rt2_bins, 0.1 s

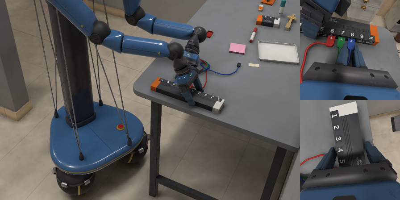R 600 196 21, 46 20 -87, 40 -92 0, 84. L 466 224 23, 33 -76 -56, -92 -40 0, 18. Base. Camera 1512 -795 1174, -58 47 -66, 62 78 1

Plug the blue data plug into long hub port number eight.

0 128 128 128 128 128 128 22 128 128 128 128 128 128 206 128 128 128
